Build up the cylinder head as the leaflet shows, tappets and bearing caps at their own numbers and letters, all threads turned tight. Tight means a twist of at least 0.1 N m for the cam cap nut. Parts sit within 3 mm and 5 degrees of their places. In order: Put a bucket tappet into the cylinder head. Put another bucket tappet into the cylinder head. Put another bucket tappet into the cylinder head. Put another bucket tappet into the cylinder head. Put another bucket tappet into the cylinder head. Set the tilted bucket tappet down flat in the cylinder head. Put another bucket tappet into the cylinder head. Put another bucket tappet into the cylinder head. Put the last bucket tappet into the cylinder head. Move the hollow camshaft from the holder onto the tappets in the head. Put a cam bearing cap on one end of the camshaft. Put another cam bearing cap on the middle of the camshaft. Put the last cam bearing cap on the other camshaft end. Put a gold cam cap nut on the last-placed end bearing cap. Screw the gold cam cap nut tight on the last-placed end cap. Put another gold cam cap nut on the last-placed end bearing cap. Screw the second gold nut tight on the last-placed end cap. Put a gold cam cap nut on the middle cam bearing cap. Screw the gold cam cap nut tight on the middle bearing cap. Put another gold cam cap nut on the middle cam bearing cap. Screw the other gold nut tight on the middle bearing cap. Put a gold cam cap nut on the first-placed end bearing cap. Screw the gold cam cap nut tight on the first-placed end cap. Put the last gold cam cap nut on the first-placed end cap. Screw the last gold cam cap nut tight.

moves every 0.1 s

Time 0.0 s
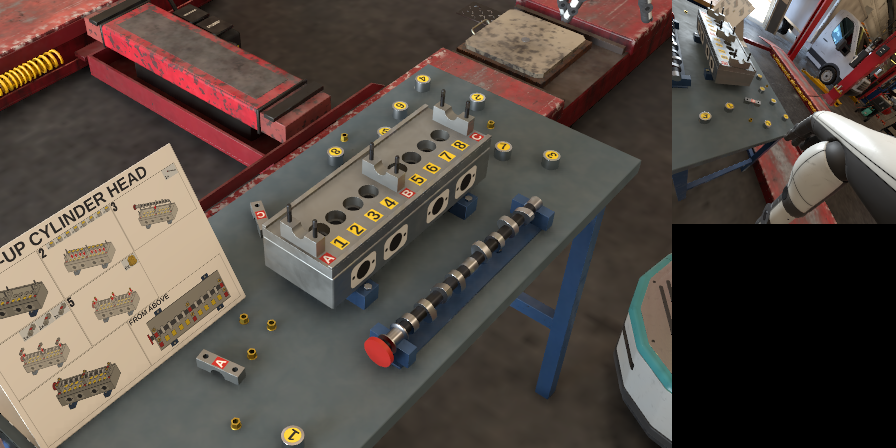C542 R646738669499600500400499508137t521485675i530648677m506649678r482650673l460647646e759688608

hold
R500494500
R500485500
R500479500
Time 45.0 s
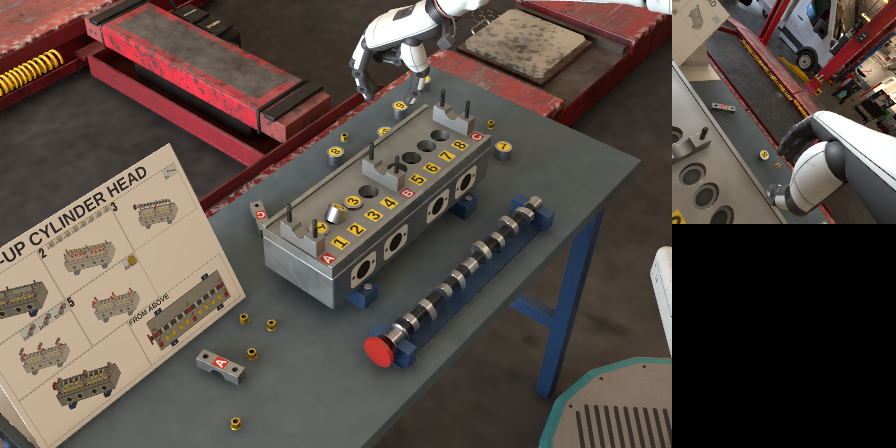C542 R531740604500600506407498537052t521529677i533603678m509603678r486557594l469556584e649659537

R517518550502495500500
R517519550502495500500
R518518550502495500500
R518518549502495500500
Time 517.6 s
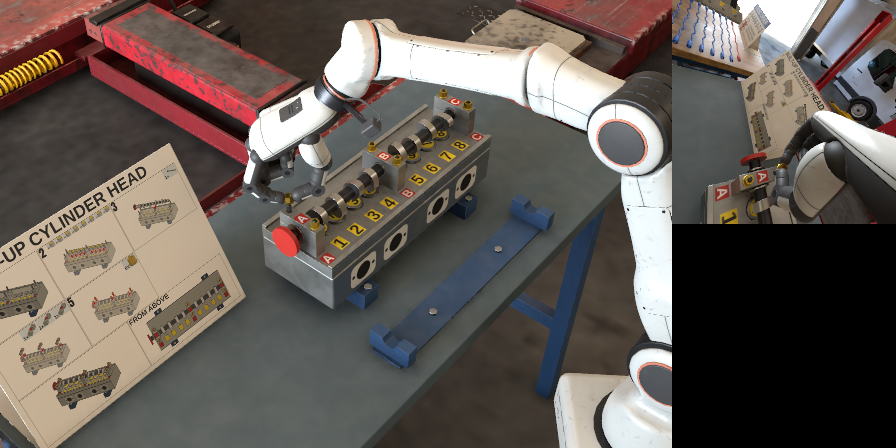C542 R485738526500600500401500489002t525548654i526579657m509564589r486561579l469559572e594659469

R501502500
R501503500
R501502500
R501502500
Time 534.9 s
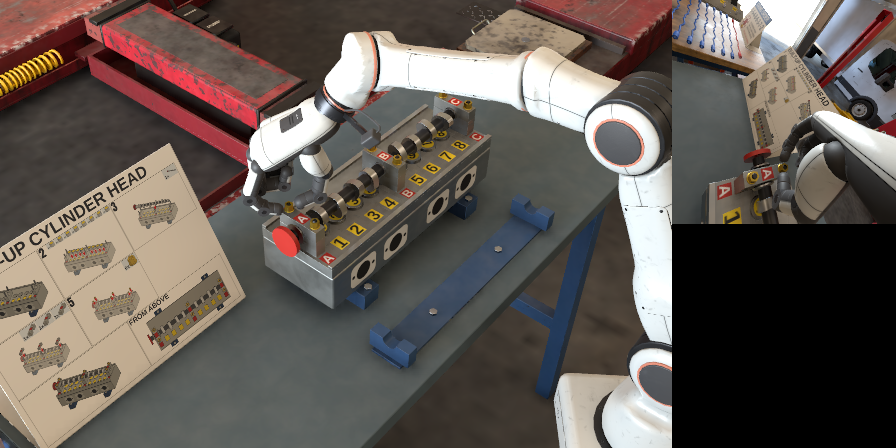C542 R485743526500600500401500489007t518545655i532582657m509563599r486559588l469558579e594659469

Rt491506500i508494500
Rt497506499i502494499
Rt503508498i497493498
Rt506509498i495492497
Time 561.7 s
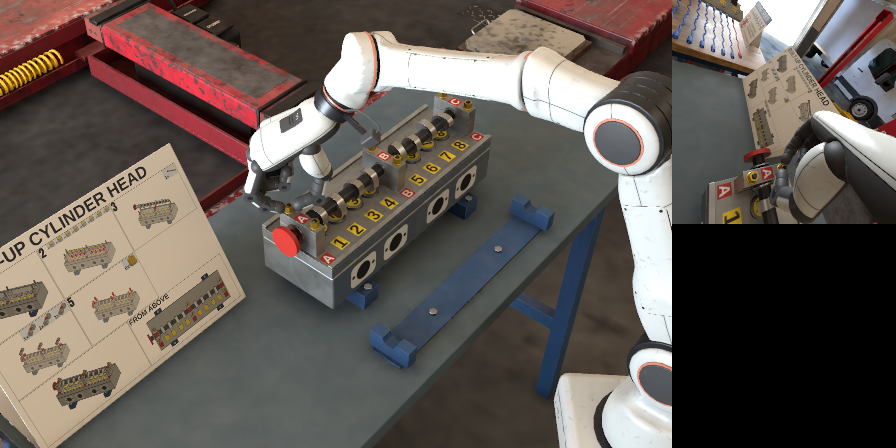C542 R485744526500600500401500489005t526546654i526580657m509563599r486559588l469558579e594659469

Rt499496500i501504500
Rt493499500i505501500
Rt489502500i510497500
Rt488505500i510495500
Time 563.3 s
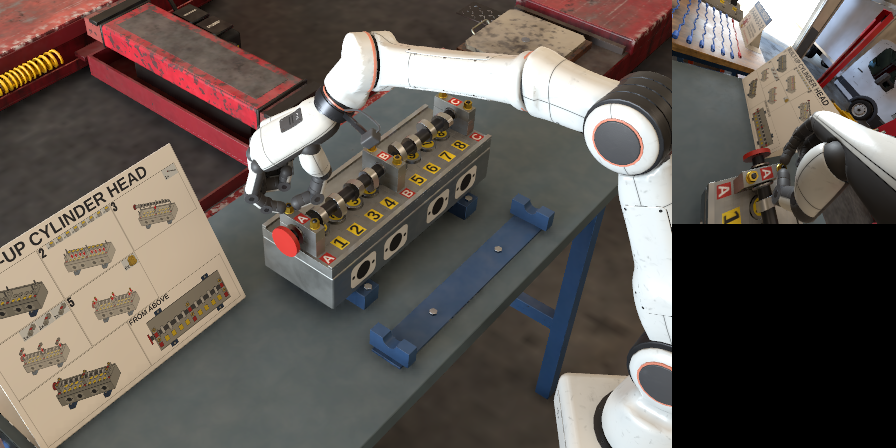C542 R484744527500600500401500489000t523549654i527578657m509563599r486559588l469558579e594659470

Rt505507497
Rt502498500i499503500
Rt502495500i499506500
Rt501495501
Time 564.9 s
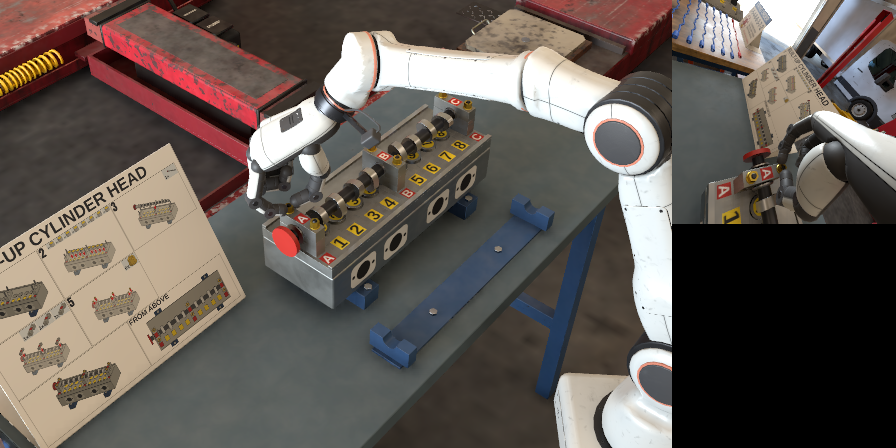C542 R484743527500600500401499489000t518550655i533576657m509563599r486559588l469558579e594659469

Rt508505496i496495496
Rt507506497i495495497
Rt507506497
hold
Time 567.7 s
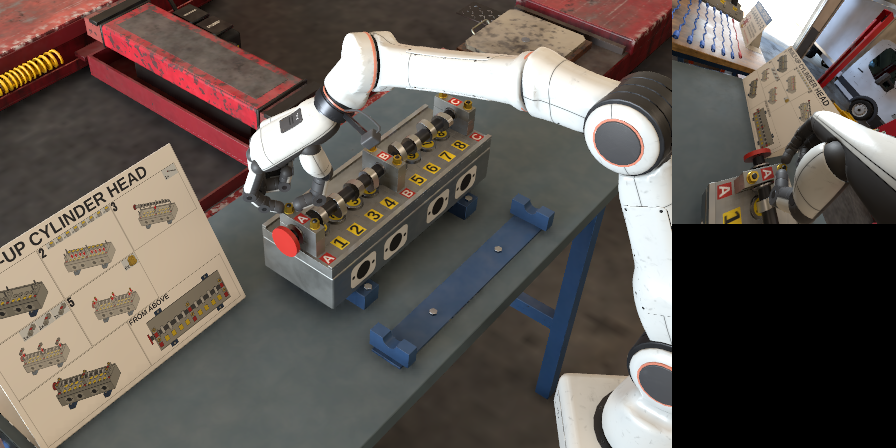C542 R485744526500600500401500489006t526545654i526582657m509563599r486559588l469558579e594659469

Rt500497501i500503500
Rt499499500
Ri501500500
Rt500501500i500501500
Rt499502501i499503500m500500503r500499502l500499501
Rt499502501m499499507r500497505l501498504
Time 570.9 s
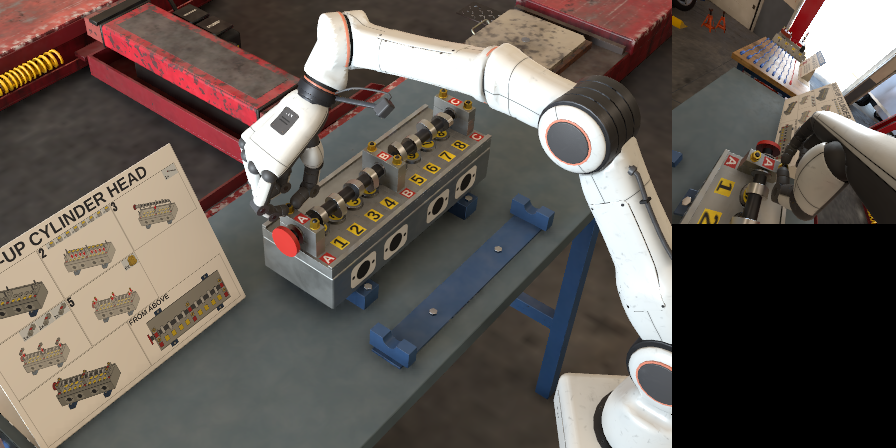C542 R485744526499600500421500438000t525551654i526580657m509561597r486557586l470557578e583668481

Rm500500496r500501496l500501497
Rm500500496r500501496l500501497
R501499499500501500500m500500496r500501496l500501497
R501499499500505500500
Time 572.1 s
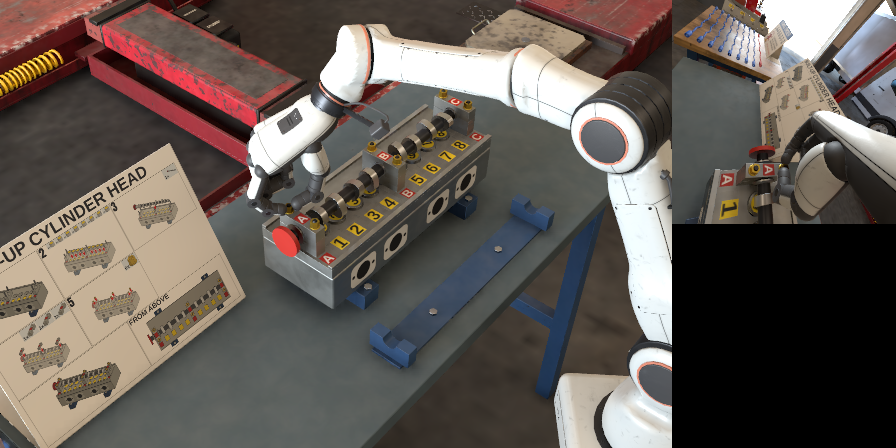C542 R485744526500600500404500473000t522551654i526580657m509564589r486561580l469559573e591661473

R501500501500513500500
R501500501500514500500
R501500501501513500500
R501500501501513500500
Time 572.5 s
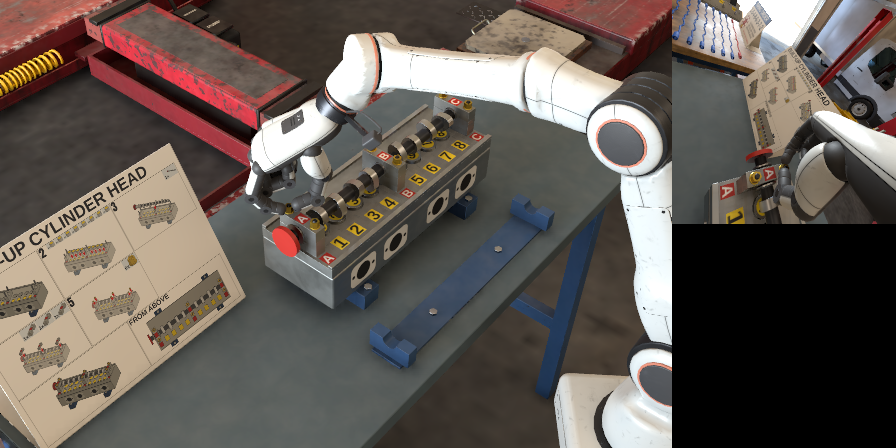C542 R485744525500600499400500492000t521551654i526580657m509564589r486561580l469559573e594659469

R501500501501512500500
R501500502501508500500t507515493r499501499
hold
R501500502
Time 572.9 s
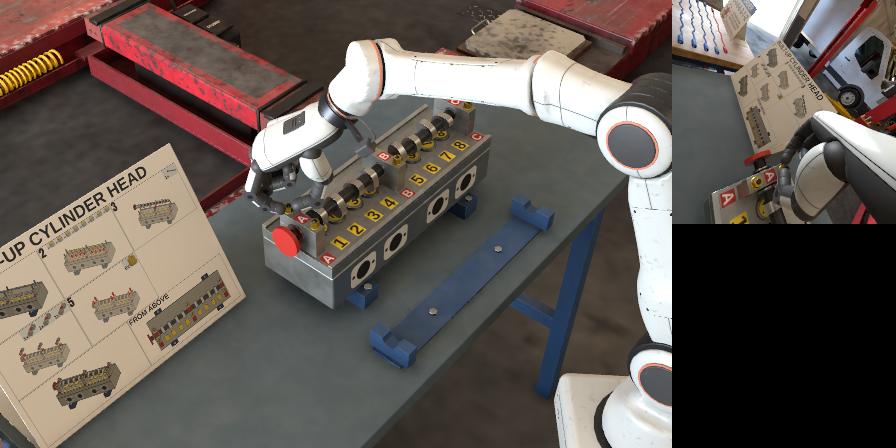C542 R485744525499600500400499501000t522551654i526580657m509564589r485561579l469559573e596658466

hold
Rt505512495i502488493
Rt501504499i500496498
R501499502t500499500i500501500
Rt500498500
R501497501t500498500i500502500
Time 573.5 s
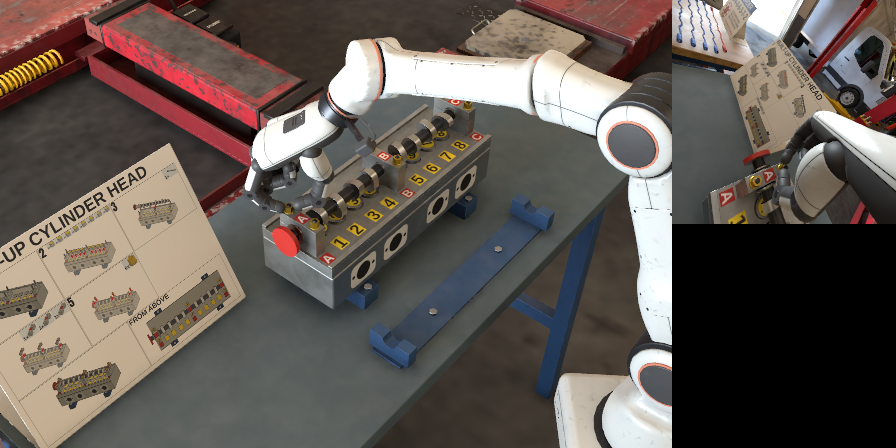C542 R485743526500600500400500501003t522549654i526581657m509564589r485561579l469559572e596658466

R502487499t500498500i500503500
R503474498t500495500i499507500m500499503r500499502l500499502
R505467496t501489501i499512499m500499508r500500505l500500504
R508467493t501486502i498514499m500499508r500497508l501497507
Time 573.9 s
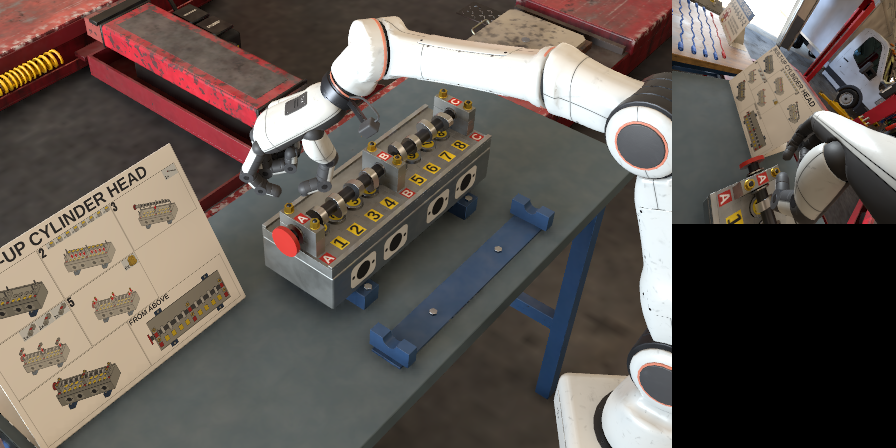C542 R486733525499600500400499502016t523540655i525592657m509563595r486561583l468559576e598657465

R513471489500502500500t498484509i497515505m500500509r500499504l501499504
R517473485500505500500t495488512i497512510m500499508r500496506l502497505
R522475480499507499500t496494507m500499506r500497505l501498504
R527475476499507499500m500499504l501499504
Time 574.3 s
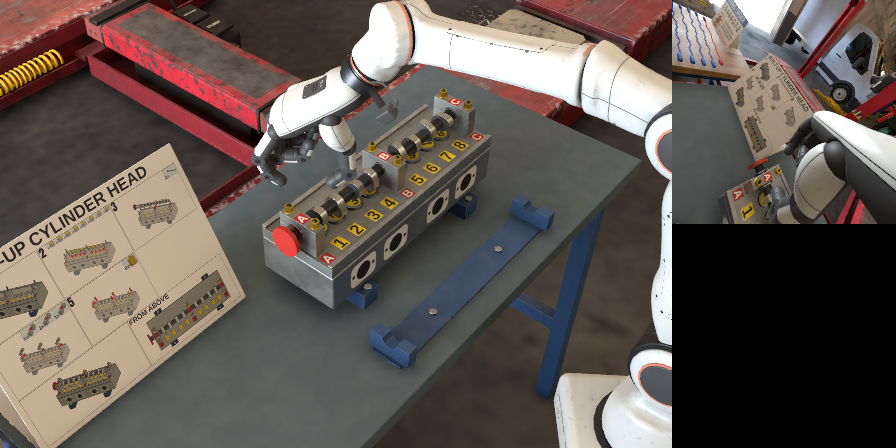C542 R494722518499600500400499509037t518526666i522607666m509562604r486556591l470555582e607653457

R532475472500508499500r500500503
R536473469500510499500i500500501r500501502l500501502
R536473470500510499500t503499500l500500501
R533476472500508499500r500501501
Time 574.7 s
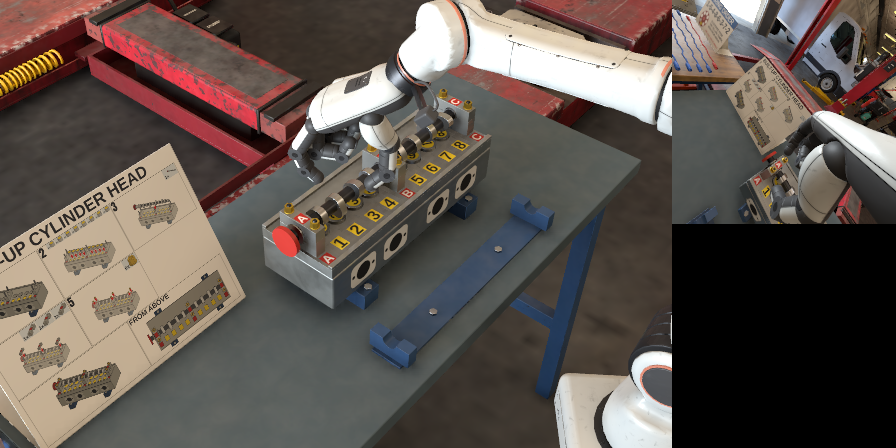C542 R509711505499600500403499523037t520526666i522607667m509561605r486557593l469555585e624651443

R525482478499506499500
R518486484499505499500
R510493492
hold
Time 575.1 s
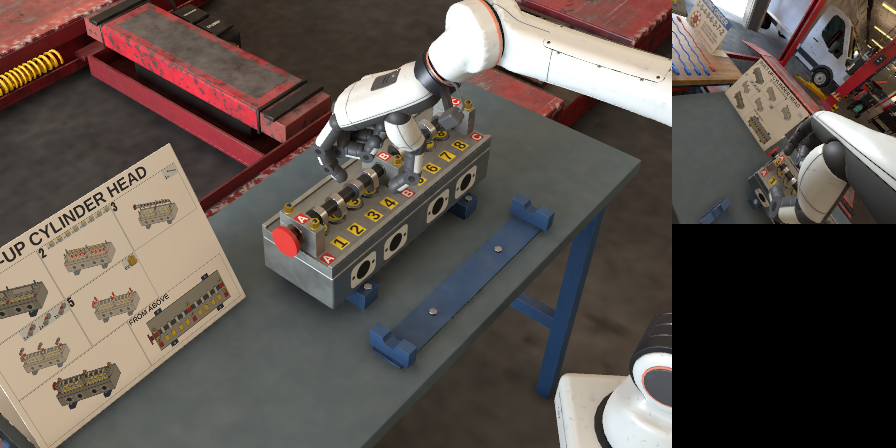C542 R516706499499600500404499529037t521526666i522607667m509561605r486557594l469555585e634653437

hold
hold
R500499500
hold
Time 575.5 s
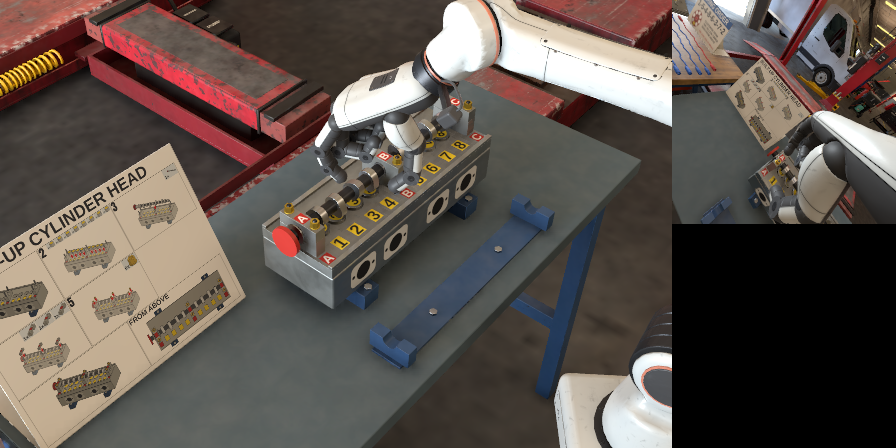C542 R515706499500600500404500529037t521526666i522607667m509561605r486557594l469555585e634653437

hold
hold
hold
hold
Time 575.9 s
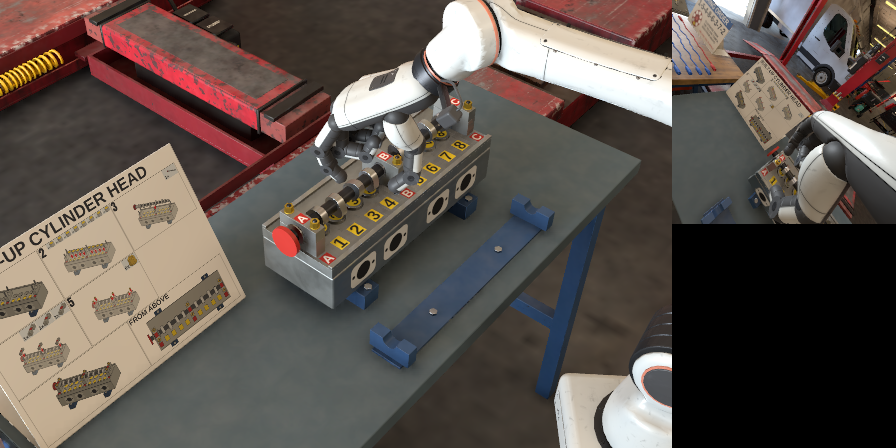C542 R515706499500600500404500529037t521526666i522607667m509561605r486557594l469555585e634653437

hold
hold
hold
hold
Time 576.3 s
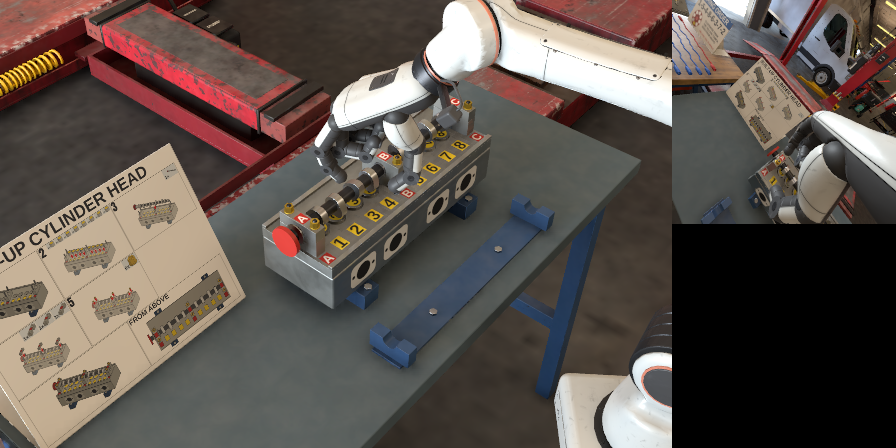C542 R515706499500600500404500529037t521526666i522607667m509561605r486557594l469555585e634653437

done
